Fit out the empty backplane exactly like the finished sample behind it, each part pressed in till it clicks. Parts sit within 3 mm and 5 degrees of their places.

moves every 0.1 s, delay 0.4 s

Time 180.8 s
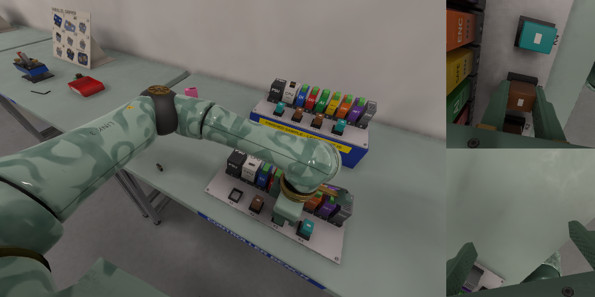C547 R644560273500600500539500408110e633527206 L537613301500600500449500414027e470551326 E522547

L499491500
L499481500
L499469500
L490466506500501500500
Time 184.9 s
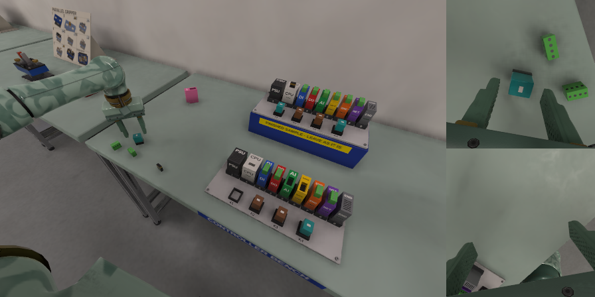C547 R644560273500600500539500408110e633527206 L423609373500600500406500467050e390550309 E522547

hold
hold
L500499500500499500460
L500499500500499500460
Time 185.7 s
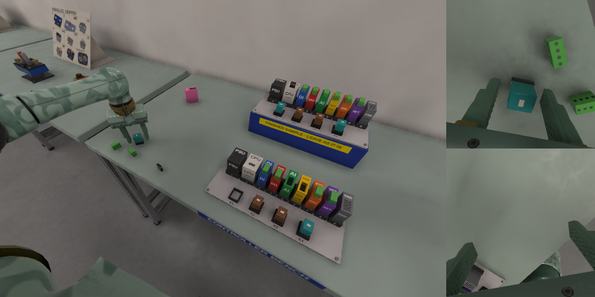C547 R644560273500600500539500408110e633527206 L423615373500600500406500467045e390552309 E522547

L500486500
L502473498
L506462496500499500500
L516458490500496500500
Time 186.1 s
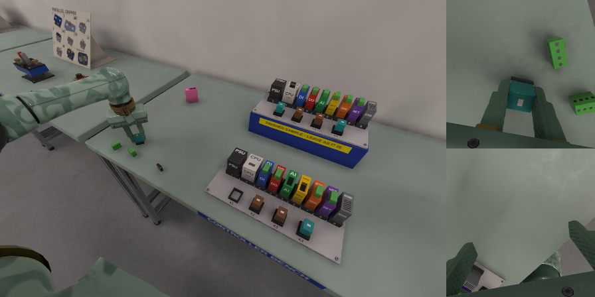C547 R644560273500600500539500408110e633527206 L423615373500600500406500467027e390552309 E522547

L527461483499494500500
L536471477499492500500
L542480473499490500500
L545490470499490500500
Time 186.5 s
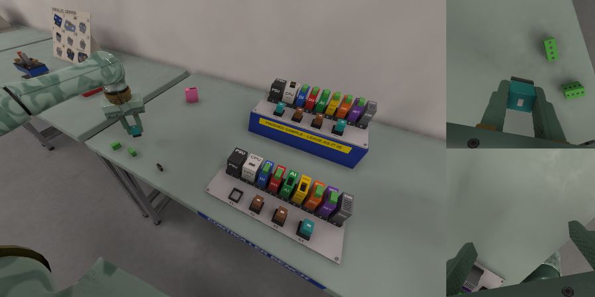C547 R644560273500600500539500408110e633527206 L425603372500600501406500465027e389549308 E522547

L546495470499490500500
L547499469499489500500
L547500469500489500500
L546501469500490499500
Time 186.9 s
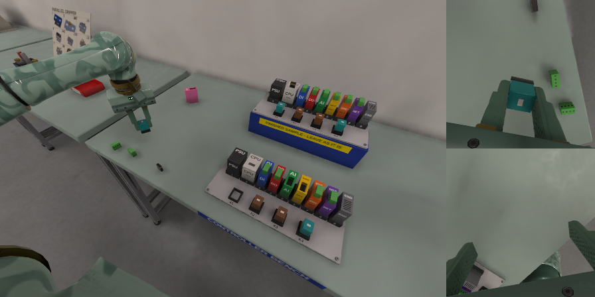C547 R644560273500600500539500408110e633527206 L440592362500600501411500454027e390545310 E522547

L546501470499490499500e524495517
L547501470499489499500
L547500470500489500500
L546500469500490500500
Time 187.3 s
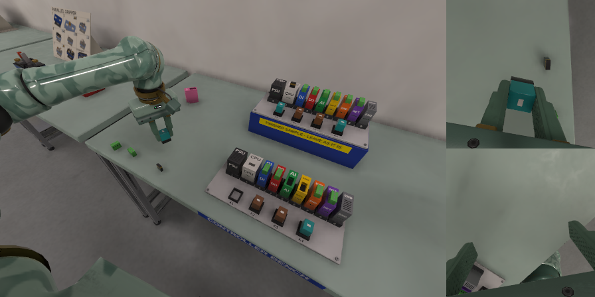C547 R644560273500600500539500408110e633527206 L459591350499600501419500441027e395544314 E522547

L546501470500490499500
L545503470499490499500
L545506470499490499500
L544512471500490500500
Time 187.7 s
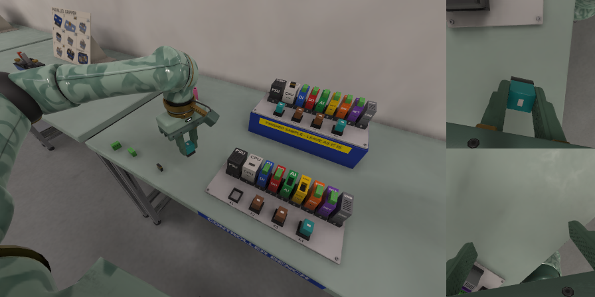C547 R644561273500600500539500408110e633527206 L479592337499600500430500429027e406543322 E522547

L540519473500490500500
L530528479500493499500
L519534487500496499500
L508528494500498499500
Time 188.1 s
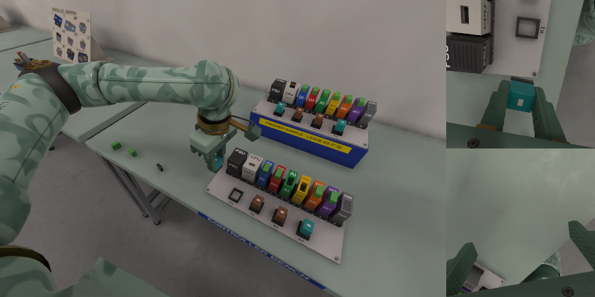C547 R644561273500600500539500408110e633527206 L498594325500600500441500419027e423541329 E522547

L502517498
L499507500
hold
hold
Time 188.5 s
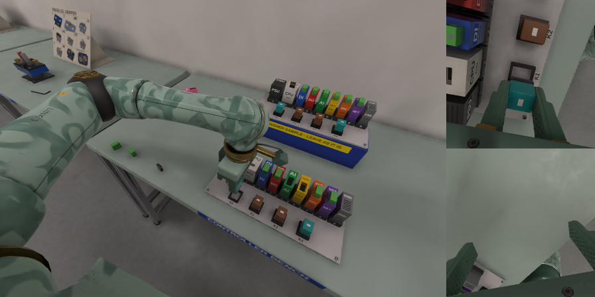C547 R644561273500600500539500408110e633527206 L509606317499600500449499414027e438547331 E522547

hold
L500502499
L500505498
L500508499
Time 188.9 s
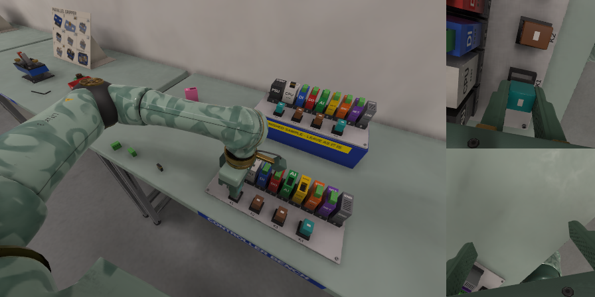C547 R644561273500600500539500408110e633527206 L509609317500600500449500414027e438550330 E522547

L500508500
L500507500
L500508499
L500510500
L500510500
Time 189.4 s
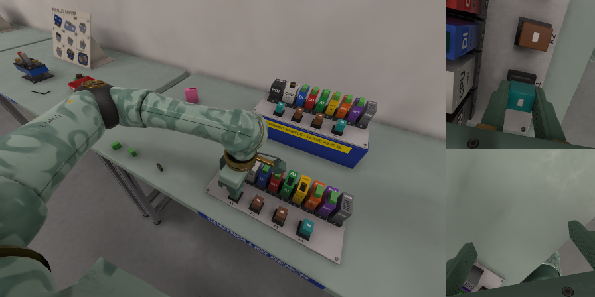C547 R644561273500600500539500408110e633527206 L509611317500600500449500414027e439551330 E522547

L500508500
hold
hold
L500503500
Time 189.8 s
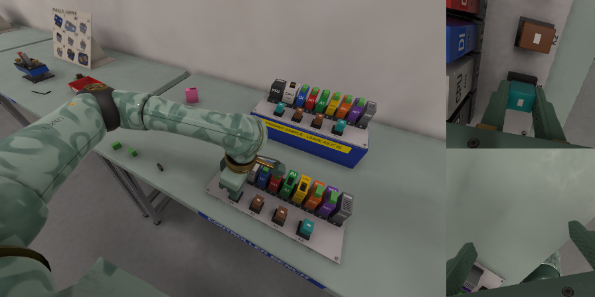C546 R644561274500600500539500408110e633527206 L510613317500600500449500414027e439553330 E522547

L500499500e499503499
hold
L500498499
hold
hold
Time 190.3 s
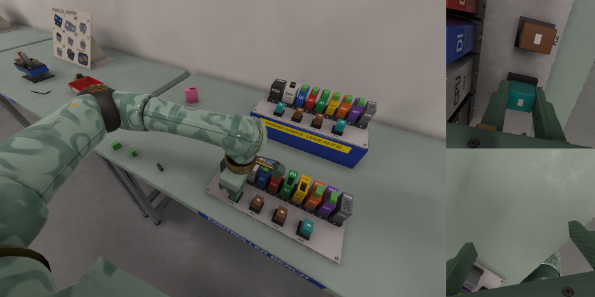C546 R644561273500600500539500408110e633527206 L510613317500600500449500414027e439553330 E522547

L500499500500500500513
hold
hold
hold
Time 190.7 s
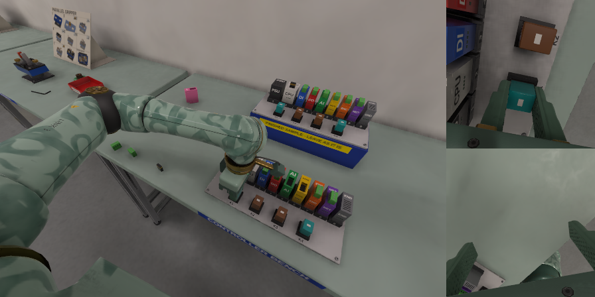C547 R644561274500600500539500408110e633527206 L510614317500600500449500414027e439554329 E522547

L499496499
L499490499
L499479500
L498466501500499500500
L488464506500494500500
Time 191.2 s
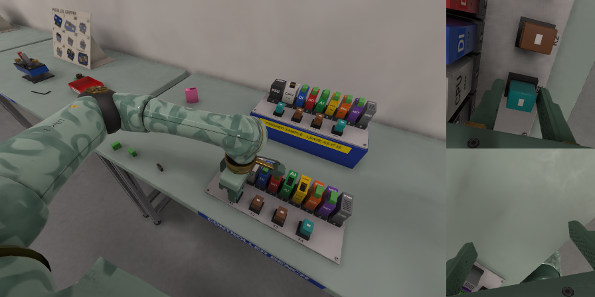C547 R644561274500600500539500408110e633527206 L510613317500600500449500414040e439554330 E522547

L472473513500487500500
L460483518500482500504
L457490520500481500500
L457495520500481501500
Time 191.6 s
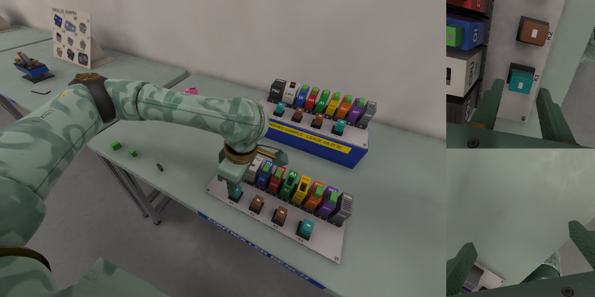C547 R644561274500600500539500408110e633527206 L509603317500600500450500413040e438548331 E522547

L457498520499481501500
L457499520499480501505
L456499520500480501500
L457499520501481501500
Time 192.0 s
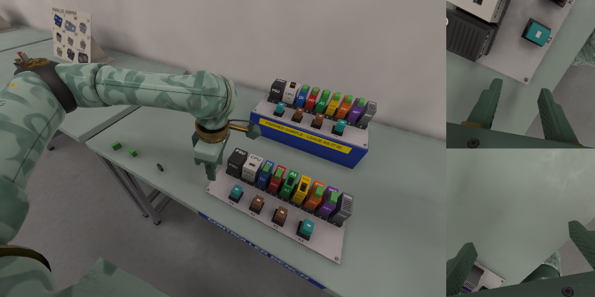C547 R644561274500600500539500408110e633527206 L493596325501600501474501404044e423540328 E522547

L457500520500481500500
L457500520500481500500
L456500520500481501500
L457499520500481501500
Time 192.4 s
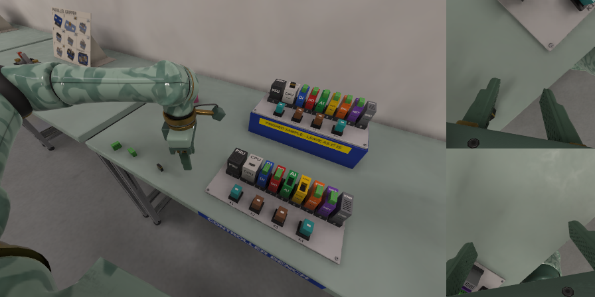C547 R644561274500600500539500408110e633527206 L475596333500600500502500400049e406539321 E522547

L457499520500480501500
L457500519501480501500
L457502519501481500500
L458505519500481500500
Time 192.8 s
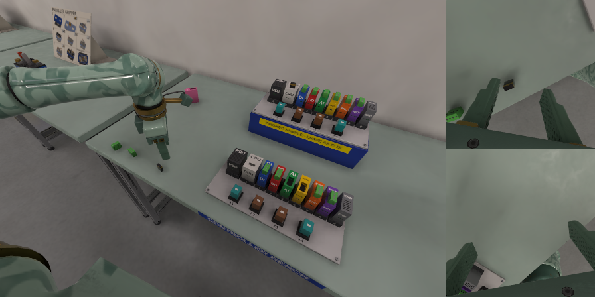C547 R644561274500600500539500408110e633527206 L457596342500600500530500404049e392539312 E522547

L458508520500481501500
L460516519500482501500
L464527516500484500500
L475530511501489500500
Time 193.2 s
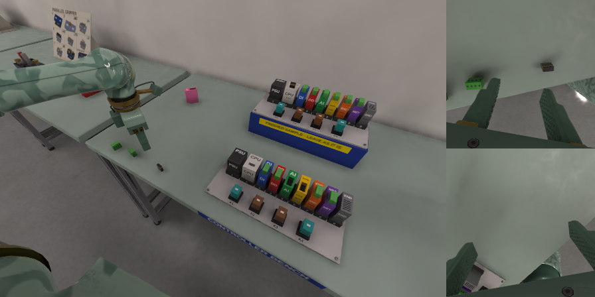C547 R644561274500600500539500408110e633527206 L439596350501600500556500417049e384539304 E522547

L488523505
L498513501501499501500
L501505499
hold
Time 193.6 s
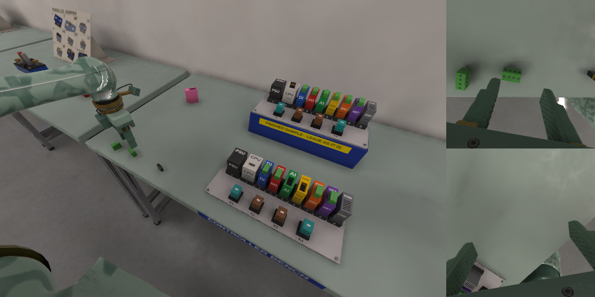C547 R644561274500600500539500408110e633527206 L423605358501600499575499433049e381541300 E522547

L500500500
hold
L500503500
L500509500
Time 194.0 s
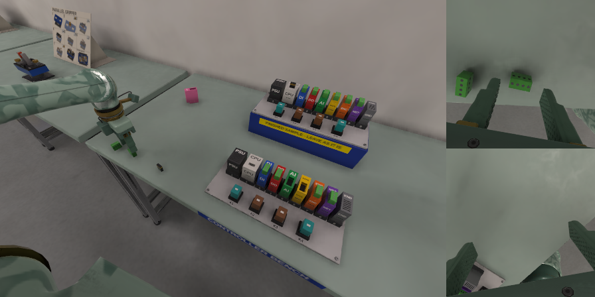C547 R644561274500600500539500408110e633527206 L421610359500600500576500435049e381542300 E522547

L500514500
L500515500
L500511500
L500505499
hold
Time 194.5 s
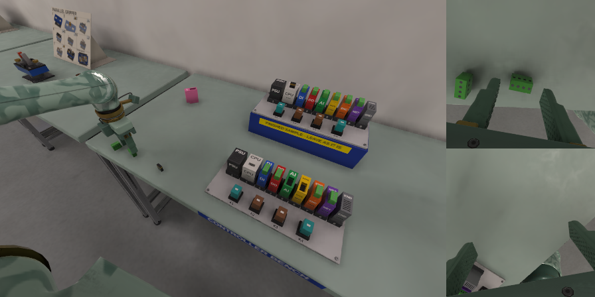C547 R644561274500600500539500408110e633527206 L421612359500600500576500435049e381543300 E522547

hold
L500500500500500500460
L500500500500500500460
L500500500500500500466
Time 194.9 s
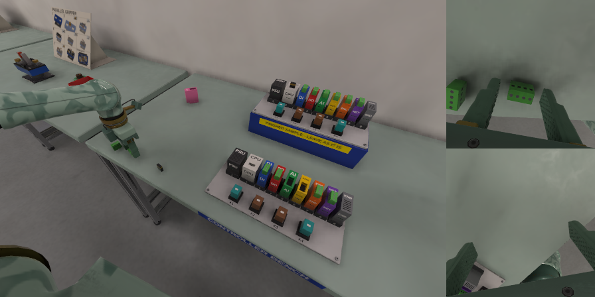C547 R644561274500600500539500408110e633527206 L421617359500600500576500435049e382544301 E522547

hold
L500497500
L500491500
L502479499500501500500
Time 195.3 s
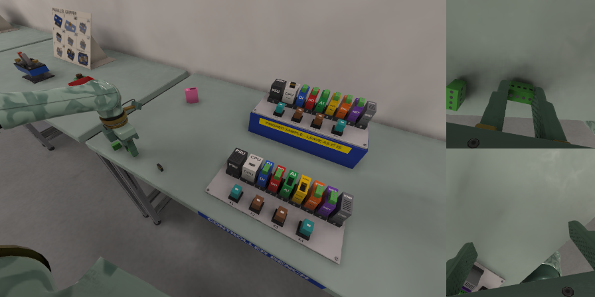C547 R644561274500600500539500408110e633527206 L421617359500600500576500435027e382544301 E522547

L506465497500502499500
L516458494500505500500
L529460490499509500500
L541469486499512500500
